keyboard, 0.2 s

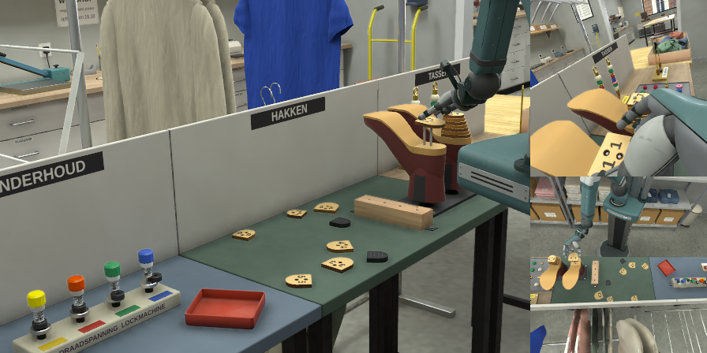R 414 380 1845, -66 56 50, 63 4 78, 45, tips 15 5 124, 15 87 125, 6 44 68. Base. Camera 1440, -1 28 96, 100 4 0

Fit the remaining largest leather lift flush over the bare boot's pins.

> middle 0 -1 4
